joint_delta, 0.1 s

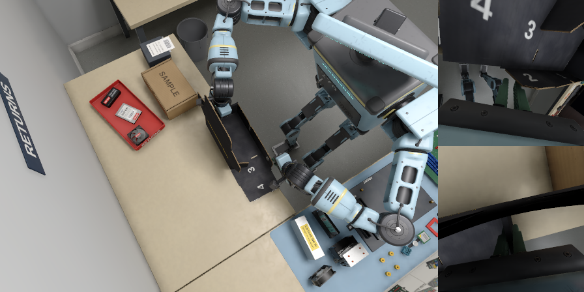R joints 120 42 -107 104 83 -74 66, 517 -213 867, 10 -2 -99, -6 -100 2, 9. L joints 99 48 -92 117 92 -53 64, 410 85 848, -8 -55 -83, 3 -83 55, 12. Torso joints 411. Base. Camera 789 270 1958, -18 -31 -94, -87 50 0

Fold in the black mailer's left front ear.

R501496498497499494502492 L507449516404565468441500 B500500500
